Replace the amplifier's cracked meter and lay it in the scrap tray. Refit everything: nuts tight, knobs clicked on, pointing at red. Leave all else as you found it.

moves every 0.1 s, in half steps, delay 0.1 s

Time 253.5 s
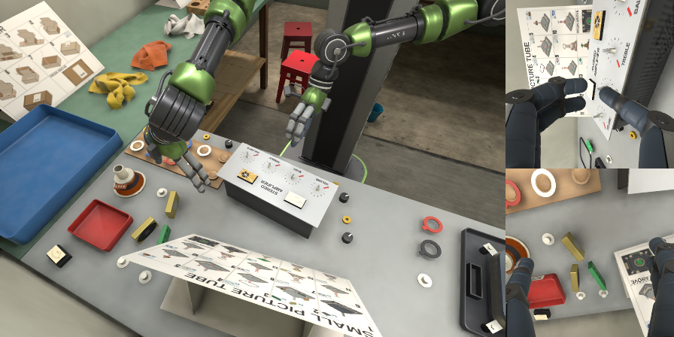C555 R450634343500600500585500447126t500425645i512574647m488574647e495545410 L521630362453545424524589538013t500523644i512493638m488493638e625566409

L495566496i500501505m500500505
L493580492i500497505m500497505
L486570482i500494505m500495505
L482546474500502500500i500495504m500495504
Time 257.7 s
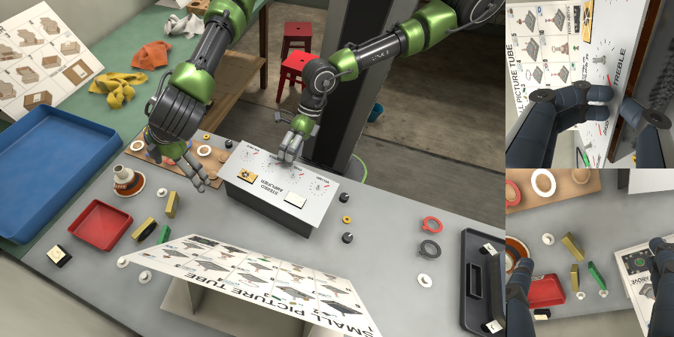C555 R450634343500600500585500447126t500425645i512574647m488574647e495545410 L514641351453545425524589539000t500523648i512514624m488514624e613567408

hold
Li500504496m500504495
Lt500483495i500503497m500503498
Lm500502499
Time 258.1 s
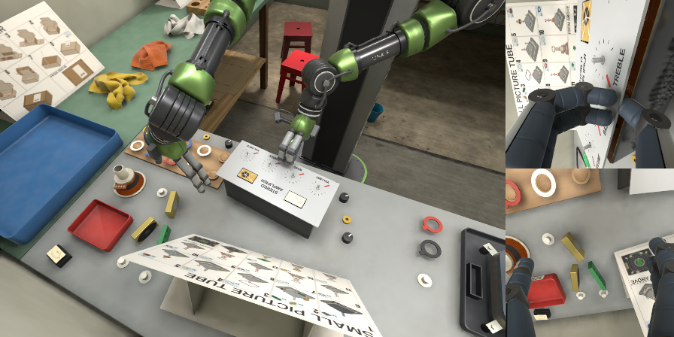C555 R450634343500600500585500447126t500425645i512574647m488574647e495545410 L514641351453545424524589539000t500522647i512515618m488515617e613567408

hold
hold
hold
L498488503496500502500
L499476504492500504500
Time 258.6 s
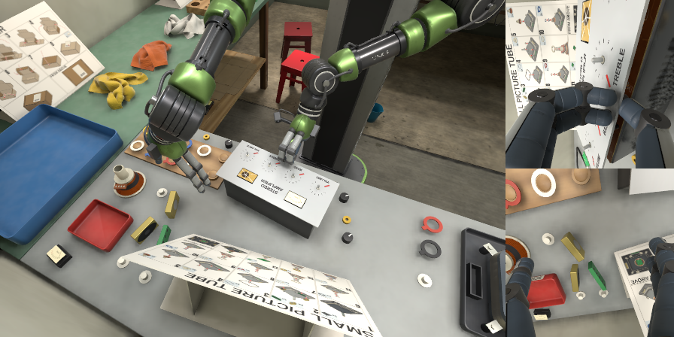C555 R450634343500600500585500447126t500425645i512574647m488574647e495545410 L514641351453545424524589538000t500523648i512515618m488515618e613567408

L501460506489500504500
L502452507488500506500
L501448506490500507500
L501452506491500506500
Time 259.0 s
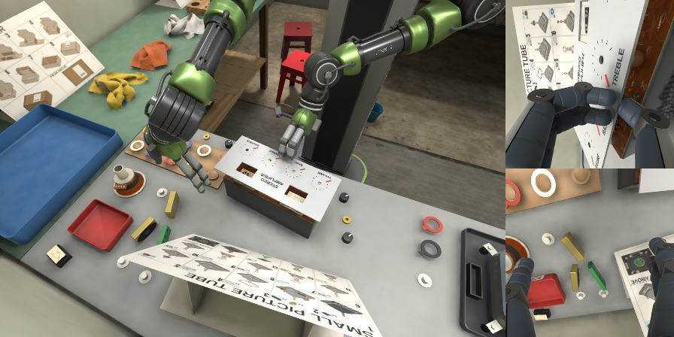C555 R450634343500600500585500447126t500425645i512574647m488574647e495545410 L514633351452540422521592533000t500521647i512515618m488515618e617566409

L499468504
L498484506496500502500
hold
L499500504
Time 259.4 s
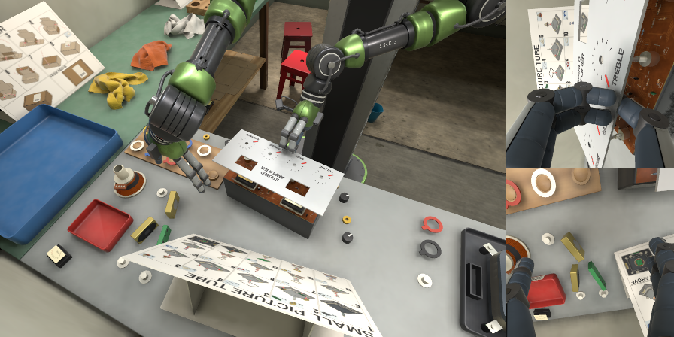C555 R450634343500600500585500447126t500425645i512574647m488574647e495545410 L514629351451537421520593531000t500521647i512514618m488515618e618566409

hold
hold
R512498507t500509500i500492500m500492500 L515500494
R524498508499500502500t500513500i500488500m500488500 L533500482
R537498510496500502500t500512500i500489499m500490499 L561502465
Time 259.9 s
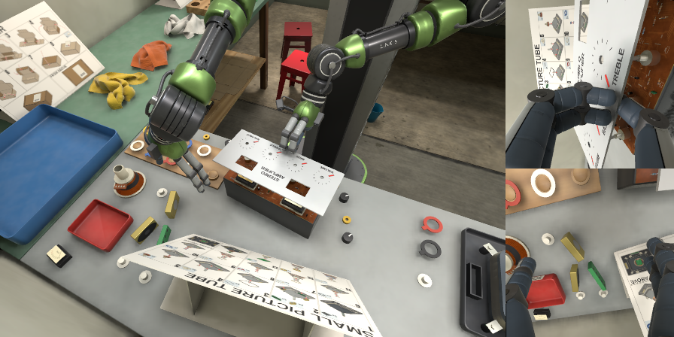C555 R451634343500600500585500447116t500433646i512566647m488566647e496546411 L516629350451537421520593531000t500521647i512514618m488515618e620566409

R544498511t500511500i500490499m500490499 L582502454500500500500
R556498512496500502500t500512500i500489500m500489500 L599502444501500498500
R563498512496500502500t500511500i500488500m500488500 L607502440
R570500513495500504500t500511500i500488500m500488500 L611502435501498498500
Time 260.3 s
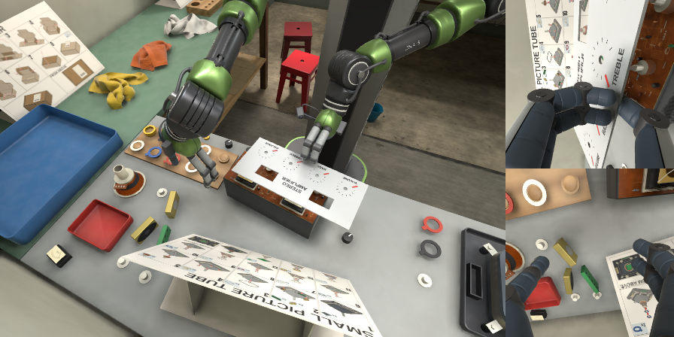C555 R460634344498600498585500447088t500447646i512553647m488552647e501551416 L532630341451538422521592532000t500521647i512514618m488515618e629564416

R570500513493500502500t500501500i500499500m500499500 L611502435501498498500
R573500512493500502500t500505500i500497500m500497500 L603500439501498498500
R575500513493500502500t500499500i500499500m500500499 L594502448
R575500513t500505500i500495500m500496500 L573500459
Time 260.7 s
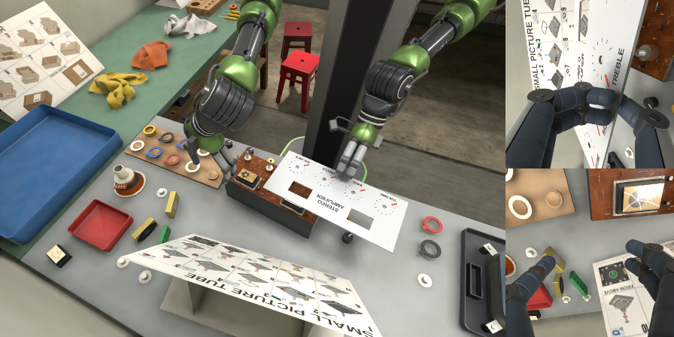C555 R472633345496600494585500447078t500452646i512547647m488547647e508556423 L550630329451540422521592534000t500521647i512514618m488515618e630563426

R572498514496500502500t500503500i500497500 L554502471500498500500
R570498513496500502500m500497500 L529500484
R568502513495500504500t500507500i500494500m500493500
R554506511t500502500i500498500m500498500
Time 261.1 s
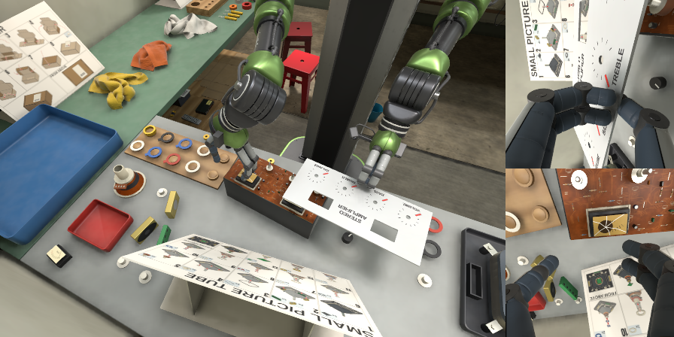C555 R485633347494599491585500447070t500456646i512544647m488543646e513559428 L557630325452540422521592534000t500521647i512514618m488515618e628562430

R540514510497500500500t500499500
R525518506497500500500t500498500
R519520504
R512516504
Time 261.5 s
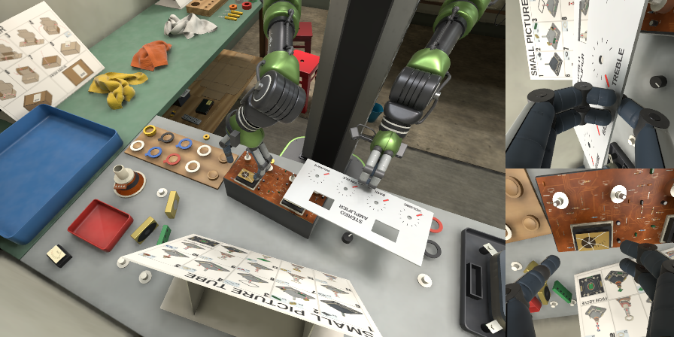C555 R490636347493599490585501447069t500456646i512542647m488542647e515559430 L557630325452540422521592534000t500521647i512514618m488515618e628562430

R505508504
hold
hold
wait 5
R499516502t500505500i500495500m500495500
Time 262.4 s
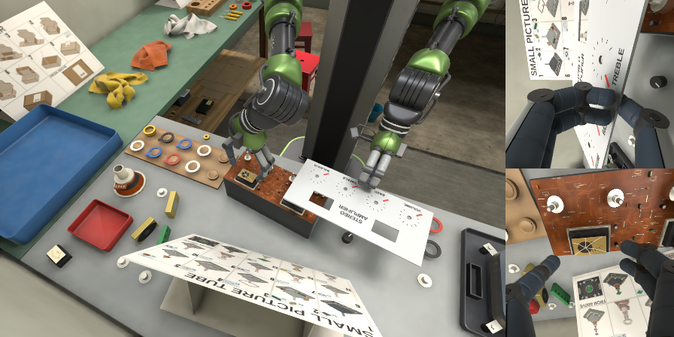C555 R491637347493599490585500447069t500456646i512542647m488542647e515559429 L557630325452540422521592534000t500521647i512514618m488515618e628562430

R499532502
R500544503t500505500i500495500m500495500
R499542504t500505500i500495500m500495500
R499530504t500505500i500495500m500495500
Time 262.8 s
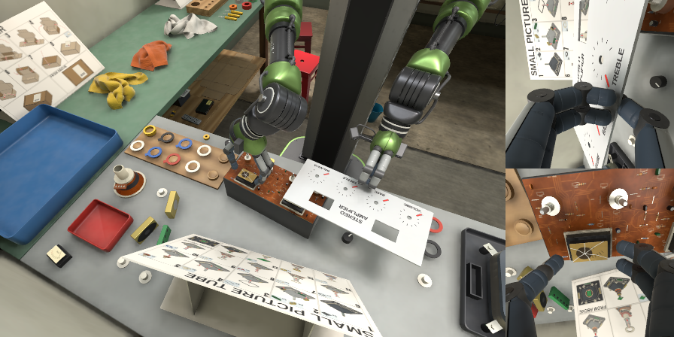C555 R491643347493599490585500447058t500462646i512537647m488537647e515558427 L557630325452540422521592534000t500521647i512514618m488515618e628562430

R499516504t500505500i500495500m500495500
Rt500505500i500495500m500495500
Rt500506500i500495500m500495500
Rt500506500i500499500m500495500
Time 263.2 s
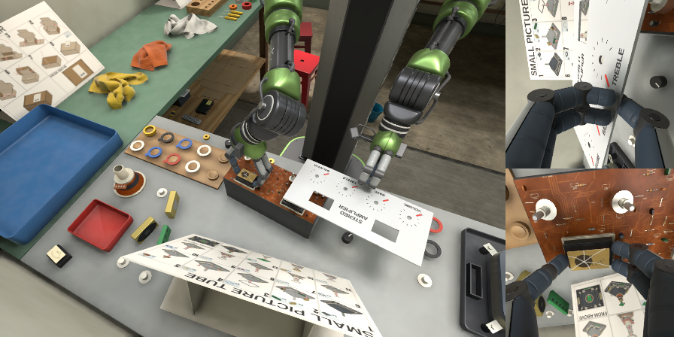C555 R491645347493599490585500447047t500468646i512532647m488531647e515558426 L557630325452540422521592534000t500521647i512514618m488515618e628562430

Rt500500499m500495500
Rt500502500i500499500m500499500
R499500504t500507498i500494499m500496499
R499492504t500513497i500491498m500493498
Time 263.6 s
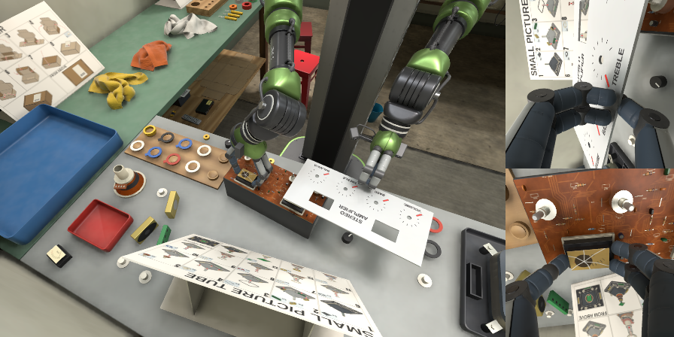C555 R491645347493599490585500447044t500469646i512532647m488529647e515558426 L557630325452540422521592534000t500521647i512514618m488515618e628562430

R499480504t500515496i500488498m500490498
R499462504i500491498m500489497
R499444504i500490498m500488497
R499424504501492498500
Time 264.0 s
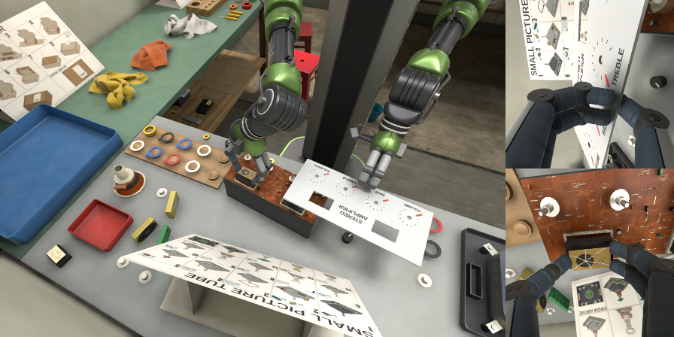C555 R491639347493599490585500447041t500471645i512530646m488530647e515559429 L557630325452540422521592534000t500521647i512514618m488515618e628562430

R500410503503482500500
R499416502506468499500
R498432503507460498500
R498446503508454499500
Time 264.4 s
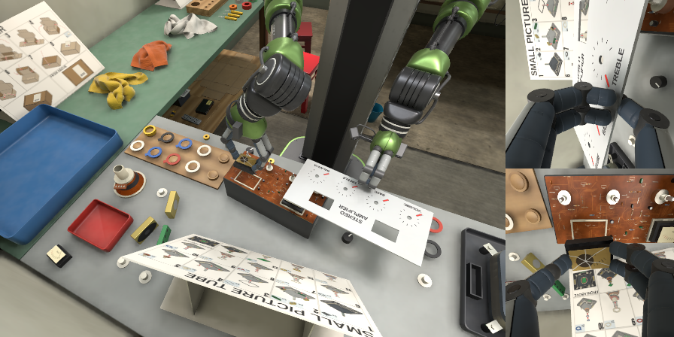C555 R491625347496600491592501461041t500471645i512530646m488530647e515561433 L557630325452540422521592534000t500521647i512514618m488515618e628562430

R498450503508452499500
R498450503508452499500
R498450503508452499500
R498454503508454499500
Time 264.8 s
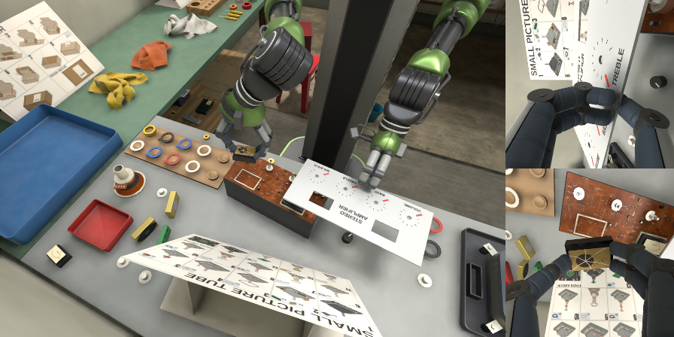C555 R491616347498600496599501488041t500471645i512530646m488530647e515562436 L557630325452540422521592534000t500521647i512514618m488515618e628562430

R499456504507456498500
R499464502506464499500
R499472504503472500500
R500486503503484500500
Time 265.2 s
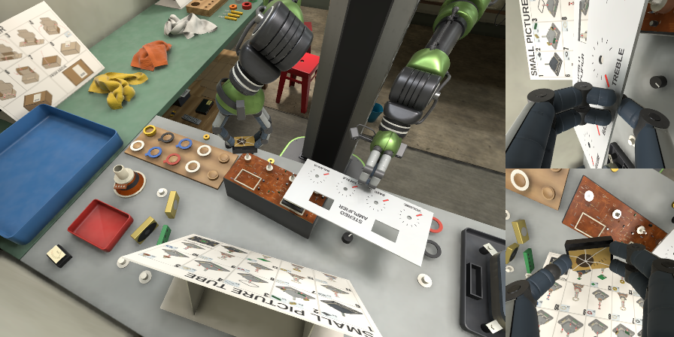C555 R491610347500600500599500510041t500471645i512530646m488530647e515562438 L557630325452540422521592534000t500521647i512514618m488515618e628562430

R499494504
R499500504500498500500
hold
hold
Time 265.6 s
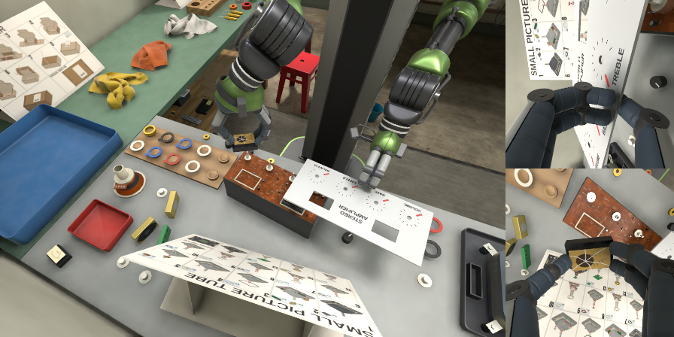C555 R491609347500600500599500514041t500471645i512530646m488530647e515562438 L557630325452540422521592534000t500521647i512514618m488515618e628562430

hold
hold
hold
R500502503
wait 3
B500500501
B503496506
B508490517
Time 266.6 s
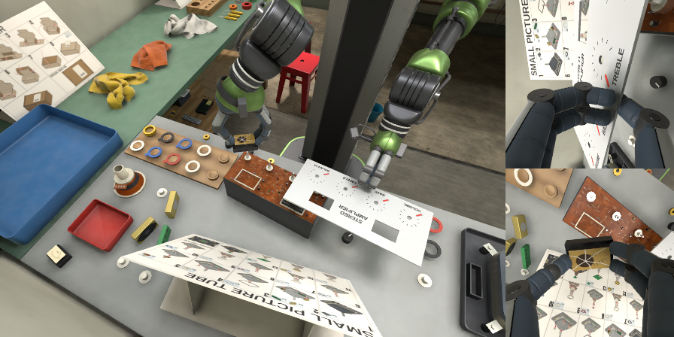C555 R491609347500600500599500514041t500471645i512530646m488530647e515562438 L557630325452540422521592534000t500521647i512514618m488515618e628562430

L498500503 B515482531
B520476543
B526469554
B531464563
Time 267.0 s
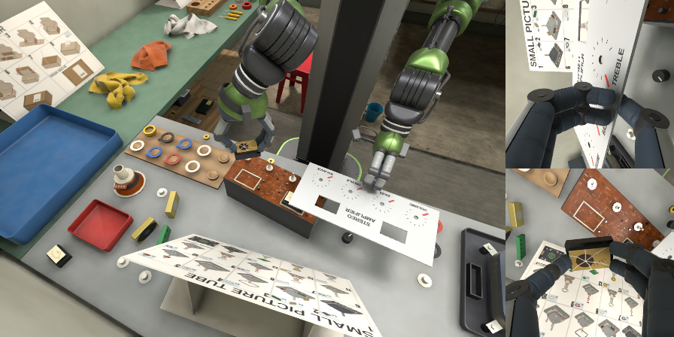C555 R492609339500600500597500523041t500471645i512530646m488530647e505562428 L560630323460540418518592536000t500521647i512514618m488515618e618563433

B535460571
B538459577
B541459581
B542459582
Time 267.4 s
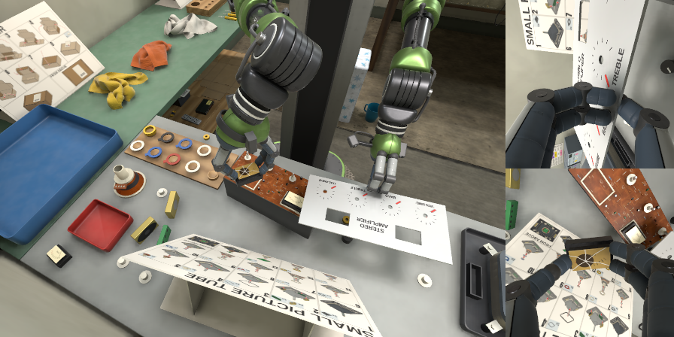C555 R494608321500600499590500543041t500471645i512530646m488530647e490562408 L564629320478540411510592538000t500521647i512514618m488515618e597563438

B541460581
B540461577
B537464571
B532467564
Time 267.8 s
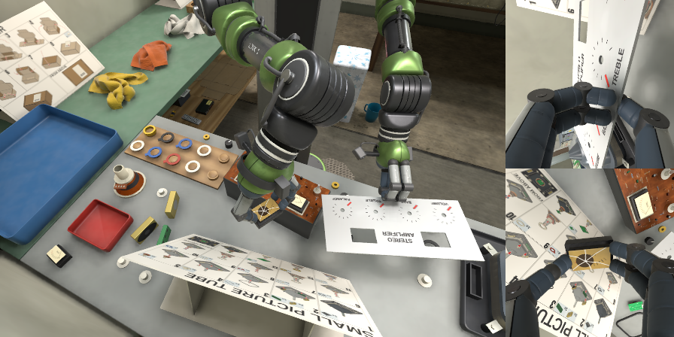C555 R505609299500600500578500562041t500471645i512530646m488530647e481562384 L573630313498540409501591540000t500521647i512514618m488515618e578563437

B525471555
B518475543
Rt500512497m500487496 B512481530
B506489516
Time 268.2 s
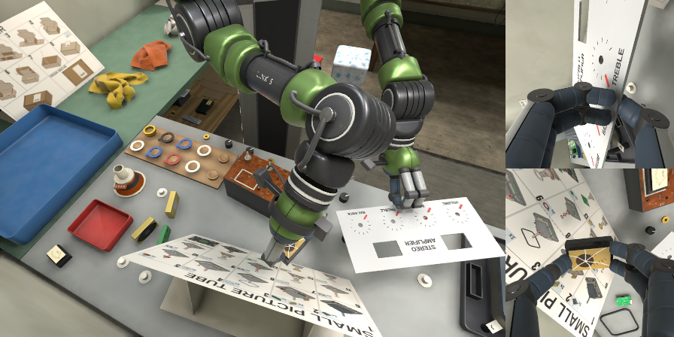C555 R512610287500600500568500573041t500471645i512530646m488529647e476562371 L578630311512541409496591540000t500521647i512514618m488515618e567562437

hold
hold
hold
hold
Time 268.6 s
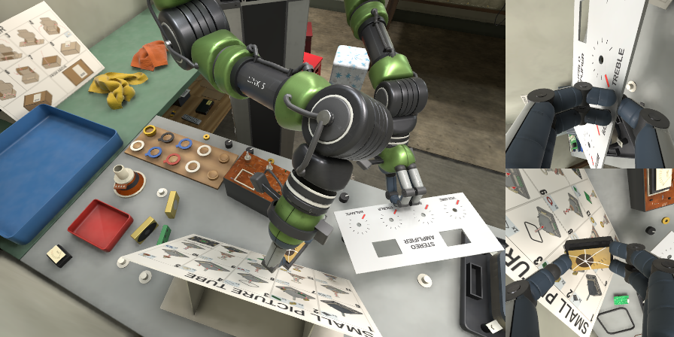C555 R514609287500600499567500574041t500471645i512530646m488529646e478561370 L578630312513540409494592540000t500521647i512514618m488515618e565562437

hold
hold
hold
hold
